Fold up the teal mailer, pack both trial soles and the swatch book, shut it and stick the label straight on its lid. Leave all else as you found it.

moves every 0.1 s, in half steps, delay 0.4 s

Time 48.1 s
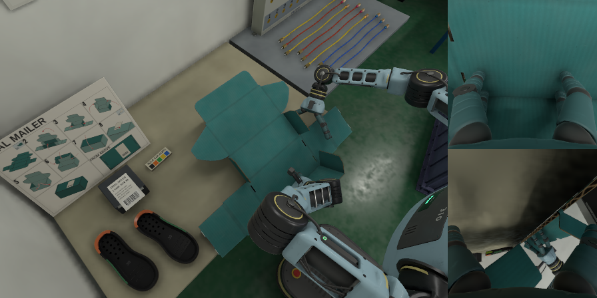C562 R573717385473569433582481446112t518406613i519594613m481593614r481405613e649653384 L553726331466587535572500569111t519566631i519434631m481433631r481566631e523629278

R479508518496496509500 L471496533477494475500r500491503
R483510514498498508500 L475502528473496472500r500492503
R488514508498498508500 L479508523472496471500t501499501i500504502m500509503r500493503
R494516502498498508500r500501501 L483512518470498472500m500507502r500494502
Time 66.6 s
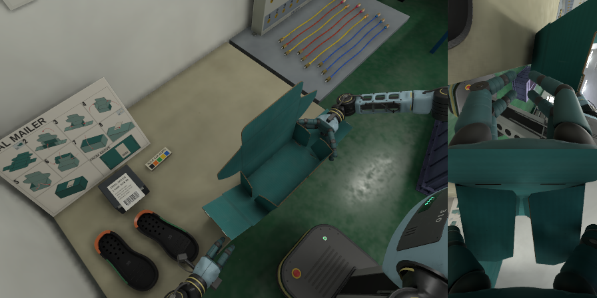C562 R575709368428513432569500427112t518406613i519595613m481597610r481405612e675665379 L496712281555545570529411535017t519517631i519483631m481483631r481517631e517642207

Rm500501499 L522456524492500510500m500496500
L531446530489500512500t500506500i500494500m500494500r500506500
Rr500501500 L539440535490500514500
L545440540488500515500t500506500i500493500m500493500r500507500
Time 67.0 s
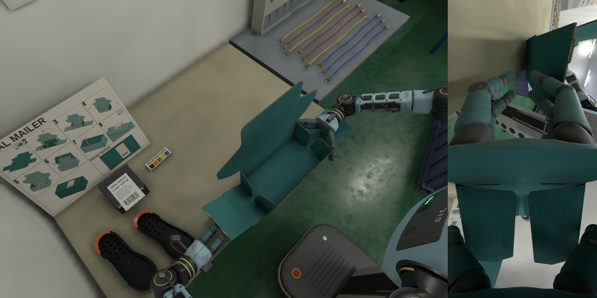C562 R575708368428513432569500427112t518406613i519595613m481595613r481405612e676665379 L494708289558546567534411531023t519520631i519480631m481480631r481520631e515643213

L548444543488500515500
L552450548487500513500t500507500i500493500m500493500r500508500
Rr500498498 L554456551487500513500t500505500
Rr500497497 L555462553485500514500t500508500i500492500m500492500r500508500
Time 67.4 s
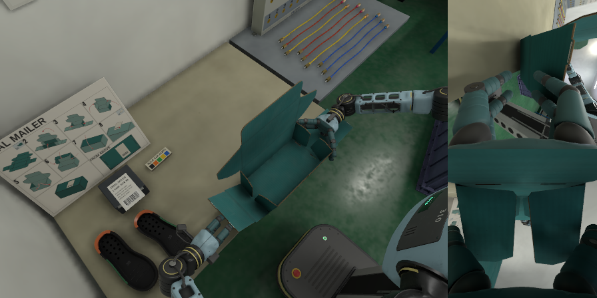C562 R575708368428513432569500427112t518406613i519595613m481594613r481407614e675665379 L499699294554554564540416537035t519526631i519475631m481475631r481525631e516638207

Rr500496497 L558468553486500516500r500507500
Rr500497497e485524491 L562474556486500516500t500505500i500494500m500494500r500508500e490480521
Rr500498498 L563478557486500516500r500507500
L560488554487500513500r500506500
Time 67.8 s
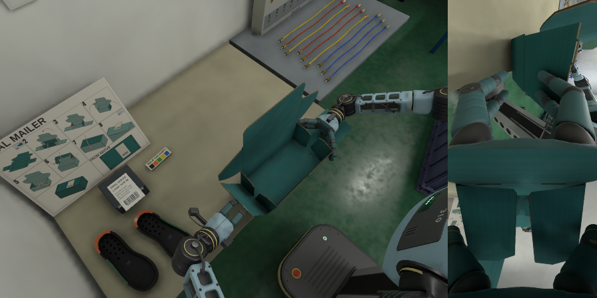C562 R575708368428512432569500427112t518406613i519595613m481594613r481407614e676665379 L507692300550562560546422542047t519532631i519469631m481469631r481531631e517636205

Rr500503502 L552498548
Rr500504503 L544510539495502503500
Rr500504504 L536520534
Rm500501499r500502501 L532526527499502498500
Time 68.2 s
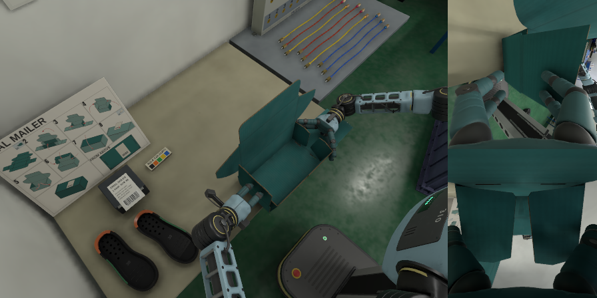C562 R575709368428513432569500428112t518406613i519595613m481594613r481402609e676665379 L517688310543572554554431549058t519538631i519463631m481463631r481539631e515632209

L524526523r500500499
Rr500501500 L516520514r500499500
Lr500498500
L505506504r500497501
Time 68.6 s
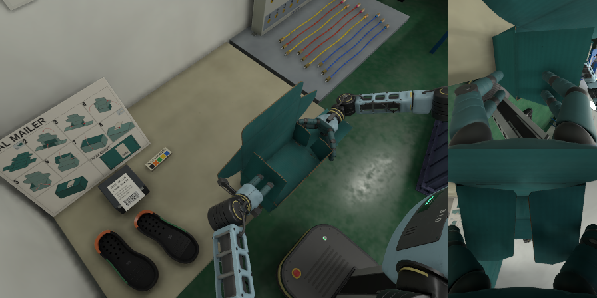C562 R575708368428512432569500427112t518406613i519595613m481594613r481406613e676665379 L523689316543574552555433550059t519538631i519462631m481462631r481541631e514631214

Rr500498498 Lr500496501
Rr500497497 Lr500496501
L501500502r500495500
Rr500497497 L502502503
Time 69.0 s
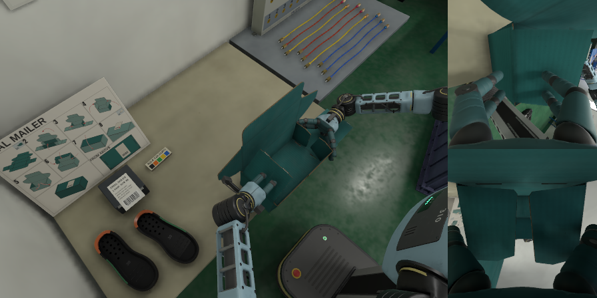C562 R575708369428512432568500427112t518406613i519595613m481595612r481408615e676665379 L526692318543574552554433550059t519538631i519462631m481462631r481542631e513632216

L508506509498502501500r500496500
Rr500497497 L514514515497502502500
L520526520492502505500r500497500
L522536524489502509500
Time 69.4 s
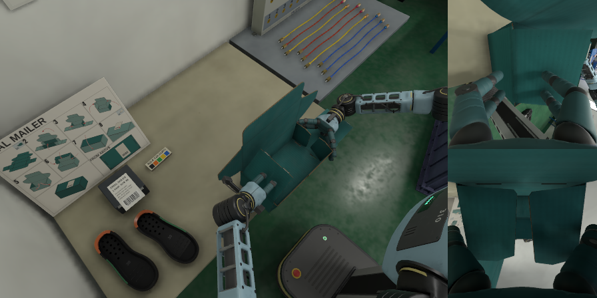C562 R575708369428513432568500427112t518406613i519595613m481595612r481407614e676665379 L526693318543574552554433550059t519538631i519462631m481462631r481539631e513632217

Rm500500501 L520532520485502514500
L514522515483502518500
L509512511481500519500e495472537
L508510509481500519500
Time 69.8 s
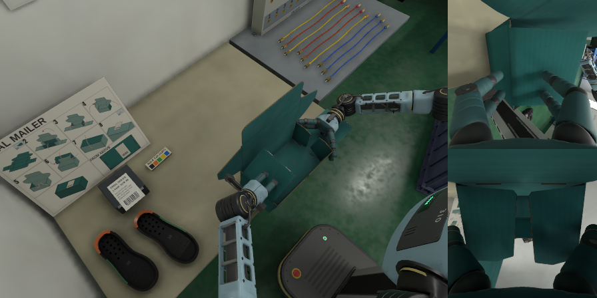C562 R575708368428513432569500427112t518406613i519595613m481595612r481405612e676665379 L528696320543576549556435552059t519538631i519462631m481462631r481538631e511632221

Rm500498501 L508508509481500519500
L508508509480500520500r500500501
L508508509480500520500r500501501
Rm500498501 L507508507481500519500r500502501
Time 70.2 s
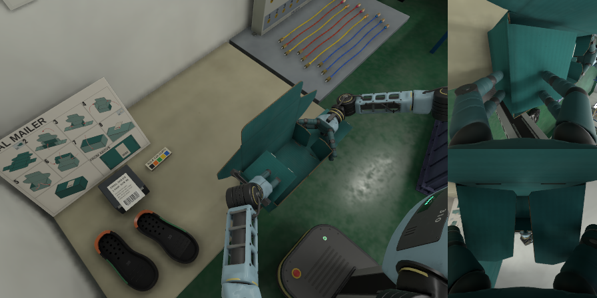C562 R575708368428513432569500427112t518406613i519595613m481596612r481405612e676665379 L530699322535584541562446557059t519538631i519462631m481462631r481536631e510629228

L506508506486500516500r500503501
Rm500501499 L505506504489500512500r500504500
Lr500505500
Rm500502498r500500499 Lr500505500
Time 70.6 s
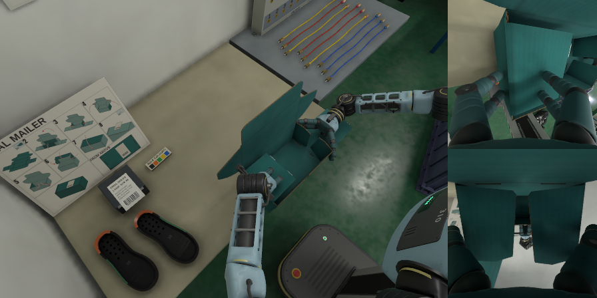C562 R575708368428513432569500428112t518406613i519595613m481593614r481405612e676665379 L531700323526591531567460562059t519538631i519462631m481462631r481535631e510625235

Rr500501500 Lr500505500
Lr500505500
Rr500499498
Rm500502498r500497497
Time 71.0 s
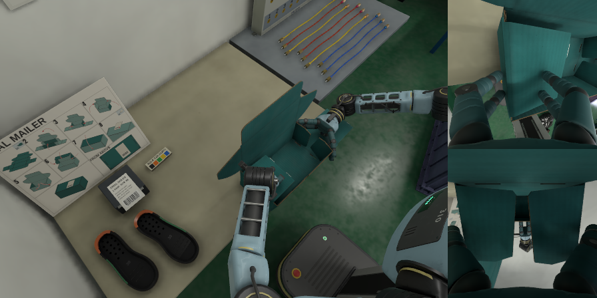C562 R575708368428513432569500428112t518406613i519595613m481593614r481405612e676665379 L531701323521594527569466564059t519538631i519462631m481462631r481536631e510623238

hold
L501502502498500504500
Rr500497497 L502504503494500509500
Rr500497497 L505508504487500513500
